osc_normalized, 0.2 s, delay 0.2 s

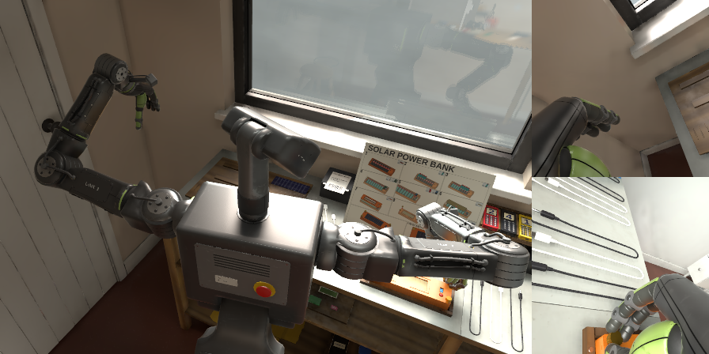R 288 -542 50, -3 -6 -100, -63 -77 7, 7, tips 14 37 124, 24 60 125, 6 59 126, -10 43 56, -22 42 51. L 400 445 395, 0 0 -100, -100 0 0, 96, tips 15 12 123, 21 -106 124, 4 -106 125, -13 -107 122, -28 -104 102. Base. Camera -556 -154 1006, 77 17 -62, 24 -97 3

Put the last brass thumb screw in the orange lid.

[0.000, -0.001, -0.003, 0.004, -0.002, -0.012, 1.00, -0.008, -0.007, 0.005, -0.003, -0.011, -0.004, 0.000, 0.000, 0.000, 0.000, 0.000, 0.000, 0.000, 0.000, 0.000, -0.003, 0.000, 0.001, 0.000, 0.000, 0.000, -1.00, 0.000, 0.000, 0.000, 0.000, 0.000, 0.000, 0.000, 0.000, 0.000, 0.000, 0.000, 0.000, 0.000, 0.000, 0.000, 0.000, 0.000, 0.000]
